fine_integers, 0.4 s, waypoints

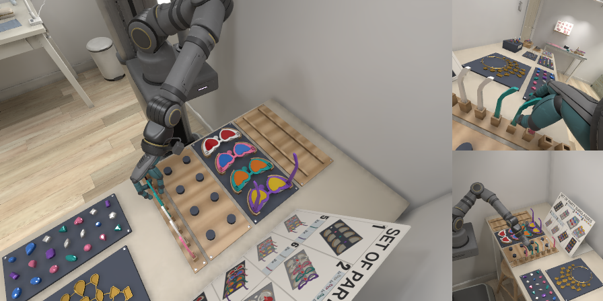R 507 -202 921, 43 -1 -90, -2 -100 0, 8, tips 13 25 105, 13 54 105, 6 37 62. Base. Camera 799 -150 1434, -50 29 -82, 52 85 -2
50671,-20204,92102,30578,-299,6987,800,1269,2475,10451,1326,5390,10543,568,3680,6234,0,0,0

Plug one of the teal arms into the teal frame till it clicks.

51138,-20170,91214,30571,-295,7011,777,1253,2478,10451,1324,5378,10543,567,3683,6247,-2,-4,0
